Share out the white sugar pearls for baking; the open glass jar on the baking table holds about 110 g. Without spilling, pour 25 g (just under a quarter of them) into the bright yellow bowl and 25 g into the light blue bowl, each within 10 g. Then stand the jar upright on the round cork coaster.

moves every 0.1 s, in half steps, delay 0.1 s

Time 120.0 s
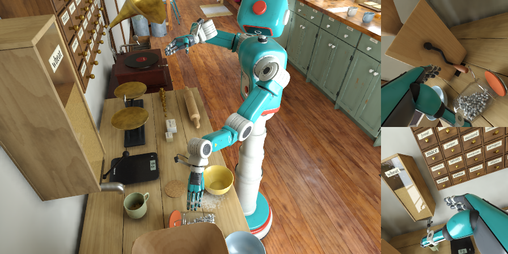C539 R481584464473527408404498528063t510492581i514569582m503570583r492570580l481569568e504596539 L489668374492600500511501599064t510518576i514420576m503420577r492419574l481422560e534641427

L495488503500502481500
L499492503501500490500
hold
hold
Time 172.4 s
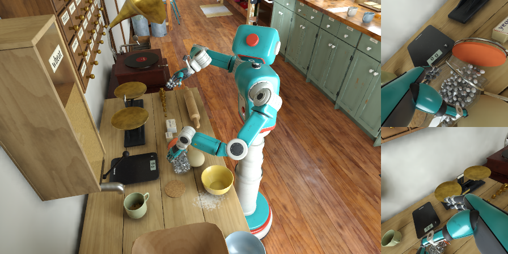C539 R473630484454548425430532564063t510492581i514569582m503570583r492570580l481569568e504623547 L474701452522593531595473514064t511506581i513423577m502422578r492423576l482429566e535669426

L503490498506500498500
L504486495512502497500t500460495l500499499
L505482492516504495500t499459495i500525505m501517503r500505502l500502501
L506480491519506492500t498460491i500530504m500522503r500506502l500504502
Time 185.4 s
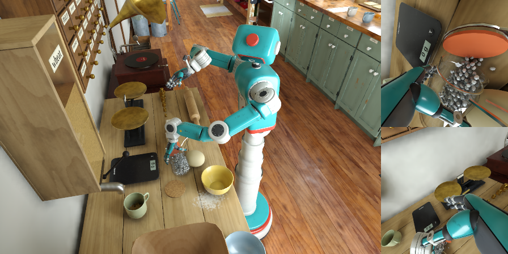C539 R473630485454548425430532564063t510492581i514569582m503570583r492570580l481569568e504623547 L472705453550585487585453524064t510520574i514418574m503417575r492418573l481421559e520660441

L507498500498500511500
L510498501496500517500
L509500499495500518500r500499500
L509500499495500518500
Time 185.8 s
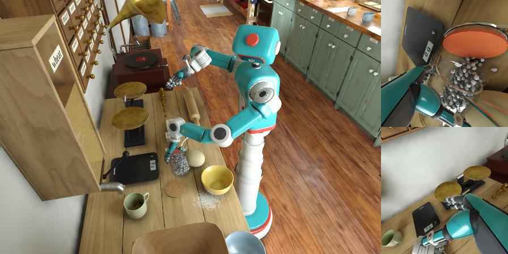C539 R473630485454548425430532564063t510492581i514569582m503570583r492570580l481569568e504623547 L473705453542589485589462525064t510521574i514418574m503417575r492418573l481421559e522662438

L507500500495500515500
L507498500498500511500
L506498501498500508500
hold
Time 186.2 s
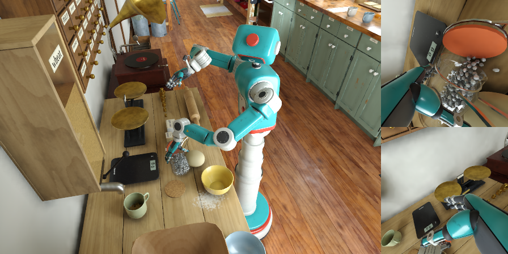C539 R473630484454548425430532564063t510492581i514569582m503570583r492570580l481569568e504624547 L473705452533593482592472526064t510521574i514418574m503417575r492417573l481421559e525664435

hold
hold
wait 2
L500500500
hold
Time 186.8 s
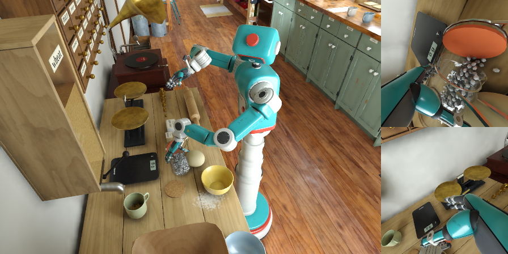C539 R473630484454548425430532564063t510492581i514569582m503570583r492570580l481569568e504624547 L473705452532593482593473526064t510521574i514418574m503417575r492417573l481421559e525665435

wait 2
Lt500495503i500504503m500506503r500506504l501504504
hold
Li500505504m500506504r500506504l500504504
Li501500500m500504503r500506503l500504503
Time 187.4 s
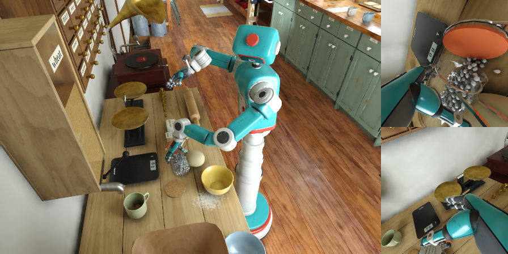C539 R473630484454548425430532564063t510492581i514569582m503570583r492570580l481569568e504624547 L473705452532593482593473526064t510518576i513420576m503421577r492421576l482424562e525665435

Lt500503498m500504503r500507503l500506504
Li500499499m500504502r500506503l500508505
Lt500497501i500506503m500502500r500501500l500503502
Lt500490505i500509504m500503500r500502501
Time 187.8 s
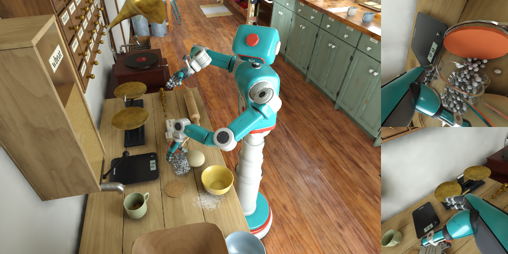C539 R473630484454548425430532564063t510492581i514569582m503570583r492570580l481569568e504624547 L473705452532593482593473526064t510519575i514420576m503425581r492427579l482430567e525665435

Lt501485506i500511504m500504500r500503501l500498499
Lt501489505m500505501r500504501
Li499508503m500507502r500505501
Lt501491503m500508502l500501501
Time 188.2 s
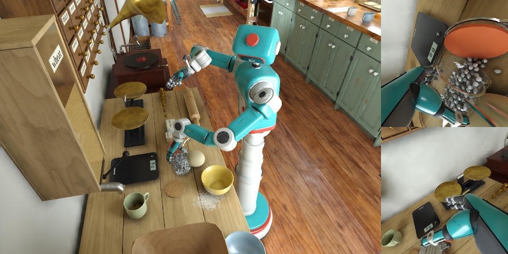C539 R473630484454548425430532564063t510492581i514569582m503570583r492570580l481569568e504623547 L473705452532593482593473526064t509512579i514426579m503426580r492427579l482430566e525665435

Lt501489503i500509504m500508502r500503501
hold
hold
hold
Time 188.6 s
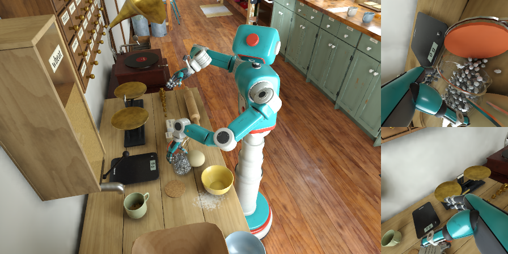C539 R473630484454548425430532564063t510492581i514569582m503570583r492570580l481569568e504624547 L473705452532593482593473526064t509512579i514427580m502428581r491429579l482430567e525665435

Lt501491502r500503501l500501501
hold
hold
hold
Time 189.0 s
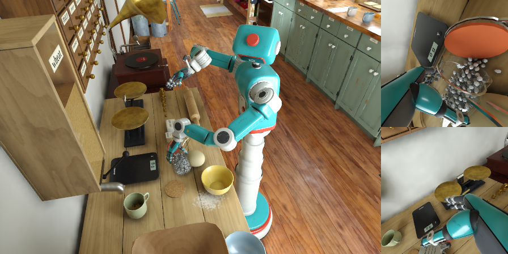C539 R473630484454548425430532564063t510492581i514569582m503570583r492570580l481569568e504624547 L473705452532593482593473526064t510512579i514426580m502428581r491429580l482431568e525665435

Lr500504501
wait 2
L504500502t500480504i500516504m500511502r501506502l500501501
L504498502t502464501i499524503m500516501r501508502l500502501
L503498501t502461501i499526503m500517501r501509502l500502501
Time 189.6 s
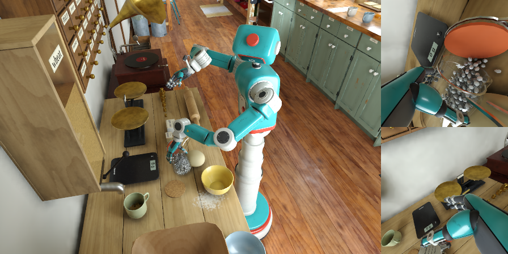C539 R473630484454548425430532564063t510492581i514569582m503570583r492570580l481569568e504624547 L473705452532593482593473526064t510512579i514427580m502428582r491429580l482432568e525664435

L503498501t502459499i500527504m501519501r500510502
L503496501t501458498l500499500
hold
hold
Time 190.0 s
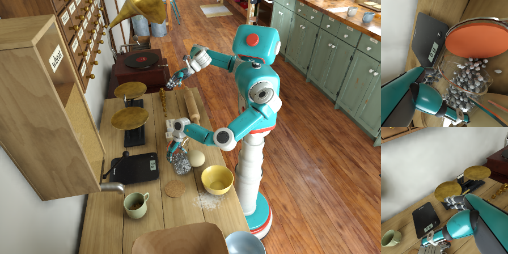C539 R473630484454548425430532564063t510492581i514569582m503570583r492570580l481569568e504624547 L473704452532593482593473526064t510511580i514428581m503429582r491431581l482433568e525664435

Lt500459498l500502501
hold
Lt500460498i499528503r501510502l500503501
hold
Lt500460498m500520500r501511502l500499500
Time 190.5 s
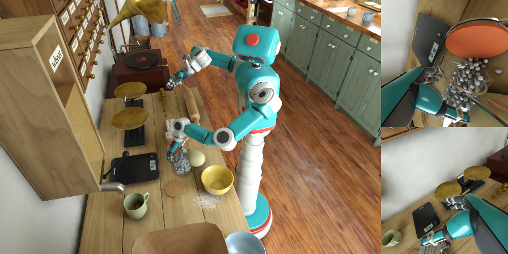C539 R473630484454548425430532564063t510492581i514569582m503570583r492570580l481569568e504623547 L473704452532593482593473526064t510510580i514427581m503429582r491430581l482436570e525664435

hold
hold
Li500527503l499500500
hold
L504496500503500501500
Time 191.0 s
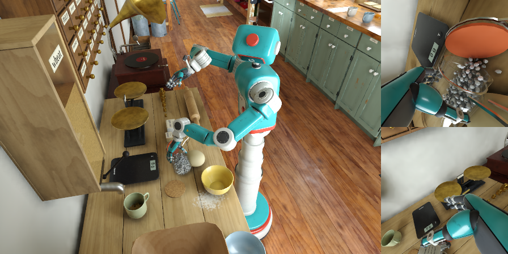C539 R473630484454548425430532564063t510492581i514569582m503570583r492570580l481569568e504623547 L473704452532593482593473526064t510511580i513428581m502429583r492431581l482436570e525664435

L503494498506500501500
L505490497509498503500
L507484493515498505500t498459498i500527503l501500500
L508480487520500506500
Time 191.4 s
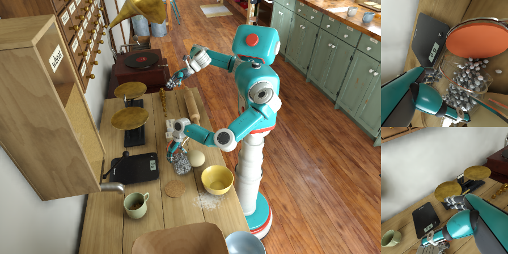C539 R473630484454548425430532564063t510492581i514569582m503570583r492570580l481569568e504623547 L473704452532594486593472525064t511511580i513428581m502429583r492431581l481436570e525664434

L508478483526500507500
L508478483530500509500
L507476481533500510500
L509478477533500510500
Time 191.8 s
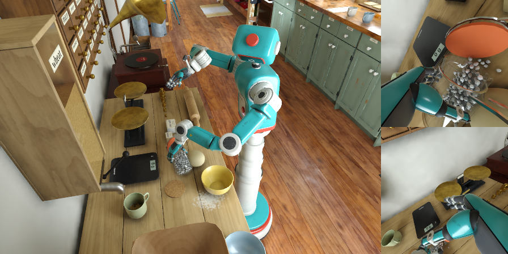C539 R473630484454548425430532564063t510492581i514569582m503570583r492570580l481569568e504623548 L474700449527596503594473520064t511510580i514428581m502429583r492431581l482436570e530665427

L511480476533500510500t497459497m501520500r500511502l499500500
L510482475535500510500
L508484476534500512500
L509486477530500509500
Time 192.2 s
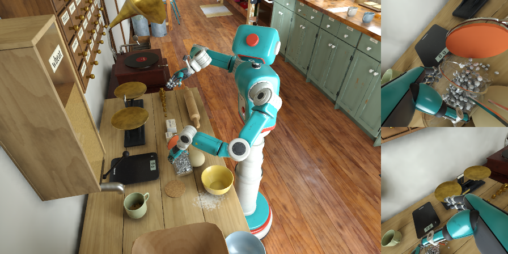C539 R473630484454548425430532564063t510492581i514569582m503570583r492570580l481569568e504623548 L475697445520594527596476514064t510510580i514428581m503429583r491430581l482436570e537665420

L510490482526500507500
L507492486520500506500
L505494490515500505500
L504494495508500502500m501521500r501513502l501501500
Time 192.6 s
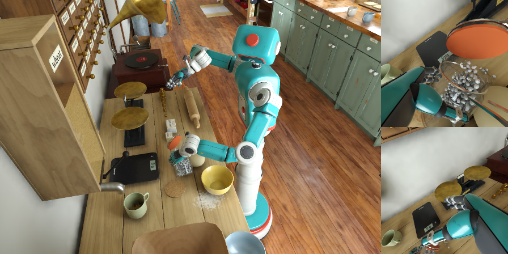C539 R473630484454548425430532564063t510492581i514569582m503570583r492570580l481569568e504623547 L476695441515588545597479509064t509510580i514428581m503429583r491430581l482436570e542666417

L503494498
L503496501501500502500
hold
L504496502500500500500t501460498i500526503m500521500l499501501
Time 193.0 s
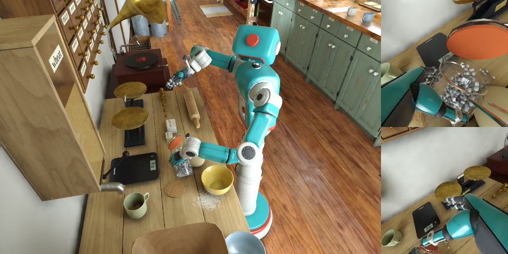C539 R473630484454548425430532564063t510492581i514569582m503570583r492570580l481569568e504623547 L476695440514586548598480508064t508510580i514428581m503429583r492430581l482436570e542666416

hold
hold
hold
Lt501460498l500503501
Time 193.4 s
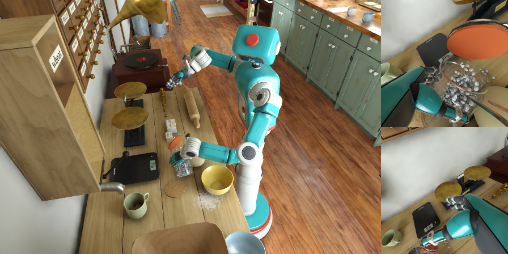C539 R473630484454548425430532564063t510492581i514569582m503570583r492570580l481569568e504623547 L476695440514586549598480508064t509510580i514428581m502429583r491430581l481436570e543666416

hold
L502496503
hold
L502496503
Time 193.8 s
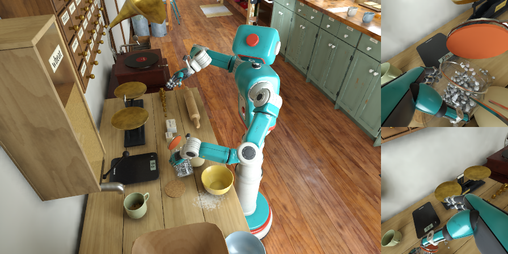C539 R473630484454548425430532564063t510492581i514569582m503570583r492570580l481569568e504623547 L476695440514586549598480508064t510510580i514428581m502429583r491431581l481437570e543666416

hold
hold
L504492502501500494500
L503488501503502491500
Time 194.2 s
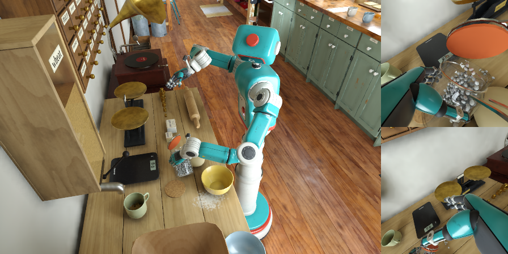C539 R473630484454548425430532564063t510492581i514569582m503570583r492570580l481569568e504623547 L476695440514586549598480508064t511510580i514428581m502429583r491431581l481437570e542666417

L503484501505500490500t498460498l501502501
L504482500505498490500
L506480498506496487500
L505478497506496484500l501504501
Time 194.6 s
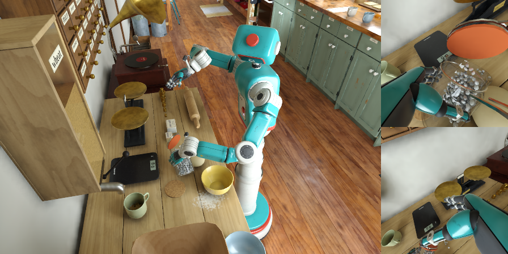C539 R473630484454548425430532564063t510492581i514569582m503570583r492570580l481569568e504623547 L477693440520584551596472507064t511510580i514428581m502429583r491431581l482436570e540665417

L505476497506496484500
L505476497508494483500
L508474497510492482500t497460497l501502501
L511472495513492480500
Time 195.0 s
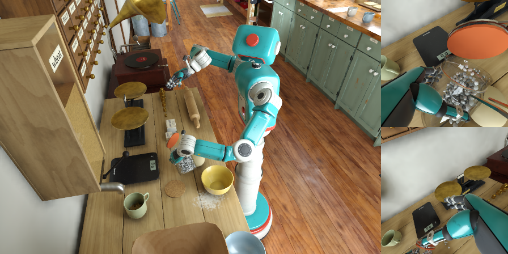C539 R473630484454548425430532564063t510492581i514569582m503570583r492570580l481569568e504623547 L477689439528578556592461509064t511510580i514428581m502429583r491431581l482437570e538662417

L513472494513490480500
L514472496515486479500t498460497i500526504l500505502
L517474496516486480500
L520474494516484480500l500503501
